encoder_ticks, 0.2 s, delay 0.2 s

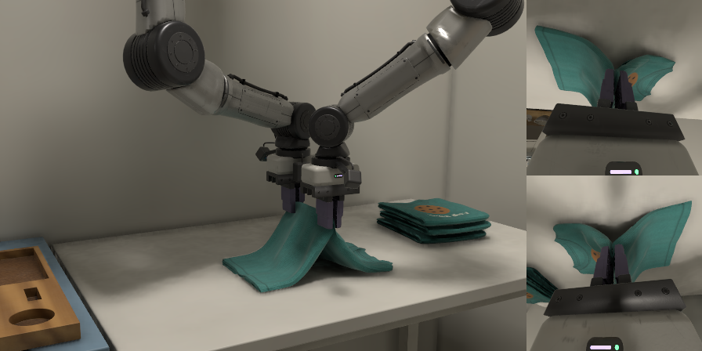R joints -47 3 -36 92 -30 -54 47, -62 -43 110, 0 0 -100, 0 100 0, 7. L joints -12 7 -68 85 -8 -74 -109, 75 -41 109, 0 0 -100, 0 -100 0, 7. Torso joints 713. Base. Camera -975 529 385, 89 -43 -18, -43 -90 0
1510,2079,1638,3092,1706,1438,2578,7,1917,2123,1274,3010,1952,1206,802,7,713,0,0,2048

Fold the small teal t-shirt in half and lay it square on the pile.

1455,2113,1638,3228,1720,1373,2539,5,1914,2117,1265,3103,1948,1107,796,4,713,0,0,2048
